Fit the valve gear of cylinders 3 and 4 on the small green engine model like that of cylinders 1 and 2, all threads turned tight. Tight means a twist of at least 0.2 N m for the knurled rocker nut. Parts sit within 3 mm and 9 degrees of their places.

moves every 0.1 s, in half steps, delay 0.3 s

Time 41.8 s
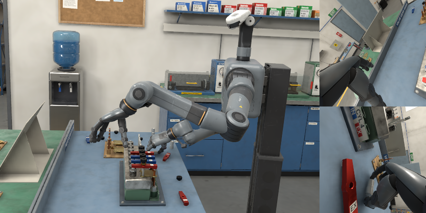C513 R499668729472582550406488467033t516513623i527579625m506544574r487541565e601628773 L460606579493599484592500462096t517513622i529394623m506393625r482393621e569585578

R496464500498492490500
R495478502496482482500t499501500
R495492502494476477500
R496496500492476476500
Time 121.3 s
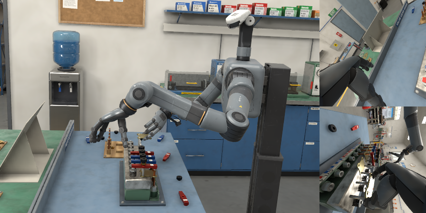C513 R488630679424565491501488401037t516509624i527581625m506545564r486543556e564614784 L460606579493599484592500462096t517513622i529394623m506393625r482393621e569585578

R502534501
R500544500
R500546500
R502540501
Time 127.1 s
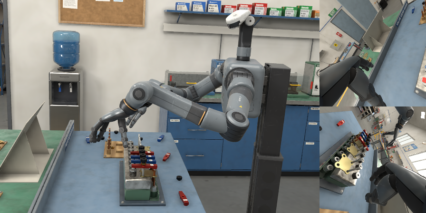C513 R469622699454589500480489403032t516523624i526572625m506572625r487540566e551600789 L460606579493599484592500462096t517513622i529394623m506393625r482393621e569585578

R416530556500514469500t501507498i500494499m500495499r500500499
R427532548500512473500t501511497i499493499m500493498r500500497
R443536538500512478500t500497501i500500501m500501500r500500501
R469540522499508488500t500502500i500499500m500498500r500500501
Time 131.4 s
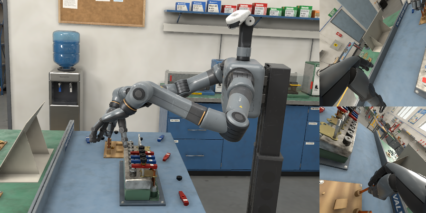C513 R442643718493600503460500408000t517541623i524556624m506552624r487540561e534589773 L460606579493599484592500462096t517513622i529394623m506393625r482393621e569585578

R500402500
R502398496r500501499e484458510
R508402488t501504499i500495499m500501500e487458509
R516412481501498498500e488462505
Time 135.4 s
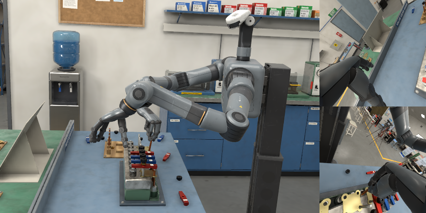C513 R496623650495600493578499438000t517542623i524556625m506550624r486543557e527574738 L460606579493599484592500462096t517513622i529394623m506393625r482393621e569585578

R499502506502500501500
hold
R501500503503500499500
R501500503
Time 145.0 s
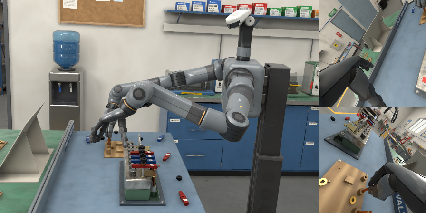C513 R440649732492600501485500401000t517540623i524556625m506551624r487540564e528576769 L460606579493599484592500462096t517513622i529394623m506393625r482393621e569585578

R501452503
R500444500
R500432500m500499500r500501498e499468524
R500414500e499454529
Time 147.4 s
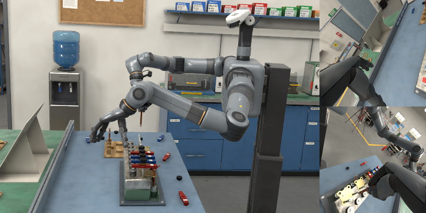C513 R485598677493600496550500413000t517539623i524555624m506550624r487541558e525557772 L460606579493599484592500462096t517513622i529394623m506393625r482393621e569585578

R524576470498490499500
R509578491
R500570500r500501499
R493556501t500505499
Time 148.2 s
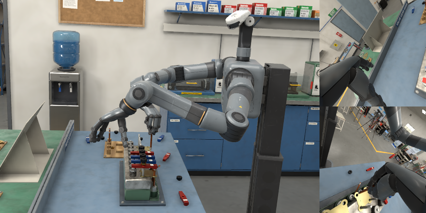C513 R496621662494600494564499423000t517539623i524555624m506550624r487542557e524567758 L460606579493599484592500462096t517513622i529394623m506393625r482393621e569585578

R499502502
hold
hold
hold
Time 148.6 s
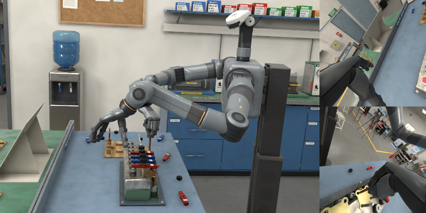C513 R495623662494600494564499423000t517540623i524555624m506550624r486542557e524569757 L460606579493599484592500462096t517513622i529394623m506393625r482393621e569585578

R500504500
R500510500499500497500
R502514501
R501514503
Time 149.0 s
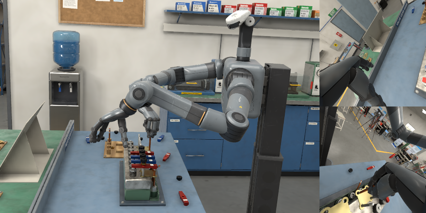C513 R495623662494600494564499423000t517540623i524555624m506550624r486542557e524569757 L460606579493599484592500462096t517513622i529394623m506393625r482393621e569585578

R499518502
R500524500e502504496
R500532500
R499538502
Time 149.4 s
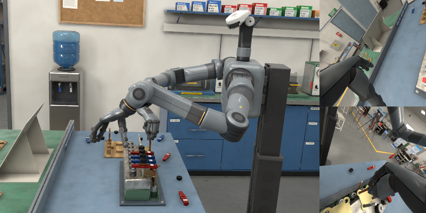C513 R495626662495600494564498423000t517540623i524555624m506550624r486542557e524570757 L460606579493599484592500462096t517513622i529394623m506393625r482393621e569585578

R501542503
R501536503
R501524503
R499514502
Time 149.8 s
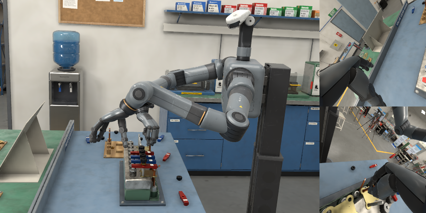C513 R495634662496600494564498423000t517540623i524555624m506550624r486542557e525573756 L460606579493599484592500462096t517513622i529394623m506393625r482393621e569585578

R500506500
hold
Rt501506498i500495499
hold
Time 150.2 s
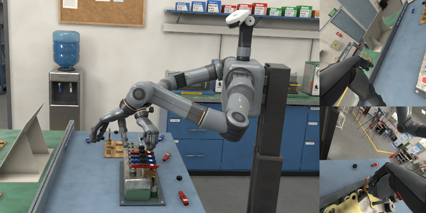C513 R495639662496600494564498423000t517540623i524555624m506550624r486542557e526576755 L460606579493599484592500462096t517513622i529394623m506393625r482393621e569585578

Rt501504498i500496499
Rt500501500i500499500m500499500
Rt500499500i500501499m500501500
Rt500499500i500502499m500502500
Rt500498500i500502500m500503500
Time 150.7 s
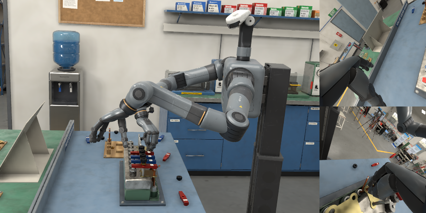C513 R495639662495600494564498423000t517540623i524555625m506550624r486542557e526576755 L460606579493599484592500462096t517513622i529394623m506393625r482393621e569585578

Rt500497500i500503500m500503500
Rt500494500i501506500m500508500r500499501
Rt500492500i501510500m500515500r500499505
Ri501510500m500516500r500498506
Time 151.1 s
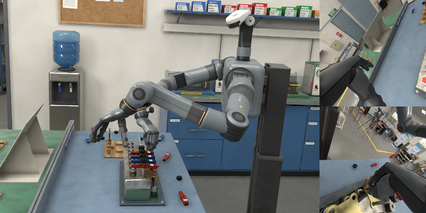C513 R495639662495600494564498423000t517538623i524557624m506551624r486542557e526576755 L460606579493599484592500462096t517513622i529394623m506393625r482393621e569585578

Rm500510500r500499506
Ri500499500m500501500r500499505
R506492501i500496500m500497500
R513482502r500500502
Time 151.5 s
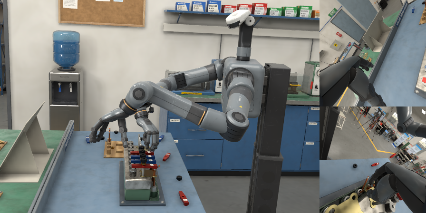C513 R495639662495600494564498423019t517530623i525567624m506565624r487541561e526576755 L460606579493599484592500462096t517513622i529394623m506393625r482393621e569585578

R515466501
R517458497502502505500e493470519
R520474487505508516500e491466513
R523496480510512525500
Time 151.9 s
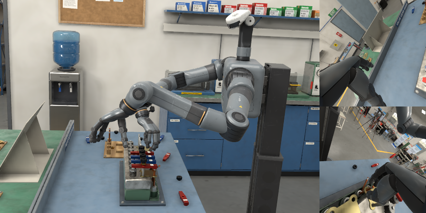C513 R496637662495600494564498423020t517529623i525565624m506566624r487540566e526575756 L460606579493599484592500462096t517513622i529394623m506393625r482393621e569585578

R525508477512512530500
R523510476512512533500
R524510474512512533500
R526512475513512531500
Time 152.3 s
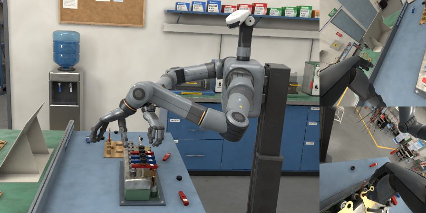C513 R500632660484599499559508420020t517529623i525565624m506565624r487540566e524569759 L460606579493599484592500462096t517513622i529394623m506393625r482393621e569585578

R526512475513514531500
R524512474512514533500
R524514474512512533500
R524514474512512533500
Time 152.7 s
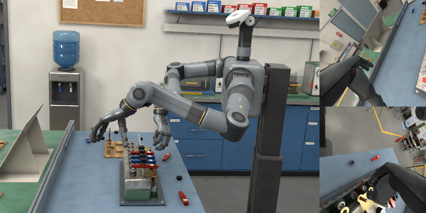C513 R504634655461591511547530417020t517529623i525565624m506565624r487540566e523563754 L460606579493599484592500462096t517513622i529394623m506393625r482393621e569585578

R523514476512512533500
R523514476512512533500
R521516477512514533500
R520520479512512530500e525520432
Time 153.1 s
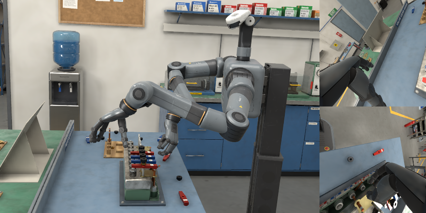C513 R508637650442577525529548417020t517529623i525565624m506565624r487540566e524562743 L460606579493599484592500462096t517513622i529394623m506393625r482393621e569585578

R515532483509508522500e526544453
R510544489504506513500e524560474
R502548496502502505500e520558492
R496544504e514552507
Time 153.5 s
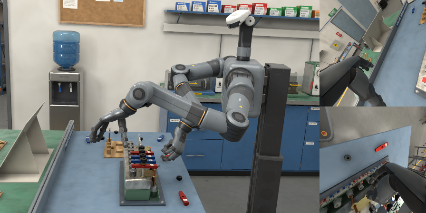C513 R512640646428558538507561421020t517529623i525565624m506565624r487540566e528564728 L460606579493599484592500462096t517513622i529394623m506393625r482393621e569585578

R494528508e508538511
R494514508e504524511
R496506504e503518508
R497502501e504518506
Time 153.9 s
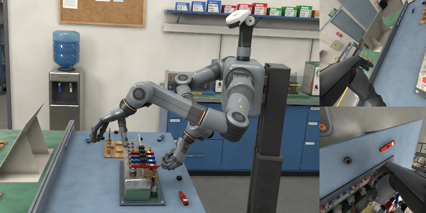C513 R513649644426553541502563422020t517529623i525565624m506565624r487540566e532577725 L460606579493599484592500462096t517513622i529394623m506393625r482393621e569585578

Re504516504
R499500502e504516504
Re504510502
hold
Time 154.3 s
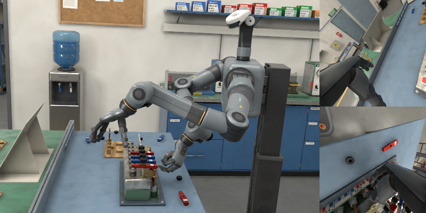C513 R512651645426553541502563422020t517529623i525565624m506565624r487540566e533581727 L460606579493599484592500462096t517513622i529394623m506393625r482393621e569585578

R500500500
hold
R499500502
R495504506
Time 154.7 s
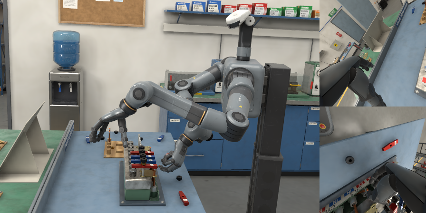C513 R512651645426553541502563422020t517529623i525565624m506565624r487540566e534583728 L460606579493599484592500462096t517513622i529394623m506393625r482393621e569585578

R488508510501500498500
R482512513502500496500
R479516514e502516514
R483514512e505524516
R491508509e505520512
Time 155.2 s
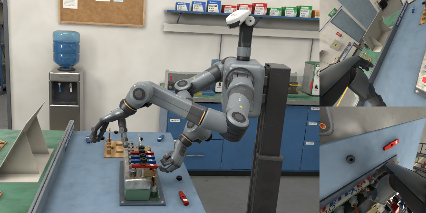C513 R511652646426553541502563422020t517529623i525565624m506565624r487540566e533583729 L460606579493599484592500462096t517513622i529394623m506393625r482393621e569585578

R496504504e504510506
R499502502
hold
hold
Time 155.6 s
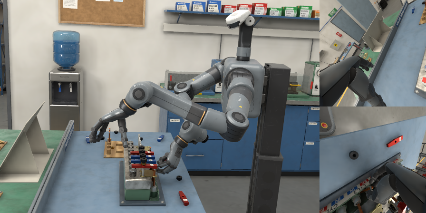C513 R507655649427554541503563423020t517529623i525565624m506565624r487540566e534587732 L460606579493599484592500462096t517513622i529394623m506393625r482393621e569585578

Rt500504500i500496500m500496500
hold
Rt500504500m500496500
Rt500504500i500496500m500496500
Rt500504500i500496500m500496500
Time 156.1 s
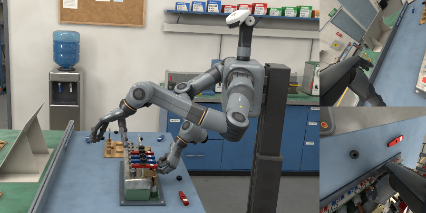C513 R507655649427554541503563423018t517529623i525564624m506565624r487540566e534587732 L460606579493599484592500462096t517513622i529394623m506393625r482393621e569585578

Rt500504500i500496500m500496500
Rt500504500i500496500m500496500
Rt500504500i500496500m500496500
Rt500499500i500496500m500496500
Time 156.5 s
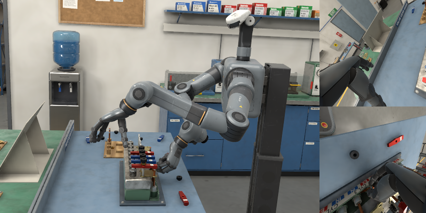C513 R507655649427554541503563423008t517535623i525559624m506559624r487540566e534587732 L460606579493599484592500462096t517513622i529394623m506393625r482393621e569585578

Ri500501500m500496500
Rt501504499i500499500m500500499
Rt501510497i500498499m500499499r500500498
Rt501509498i500496499m500500499r500500497
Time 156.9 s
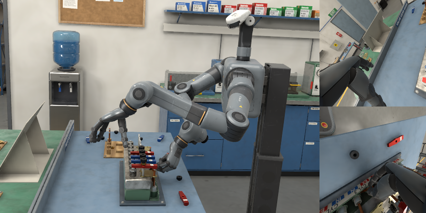C513 R507655649427554541503563423001t517537624i524555625m506554624r487540566e534587732 L460606579493599484592500462096t517513622i529394623m506393625r482393621e569585578

Rt500504499i500498499m500501500
R504498497t501504499i500498499m500500499r500500497
R508492493t501505499m500499500r500500497
R514488489t501506498i500497499
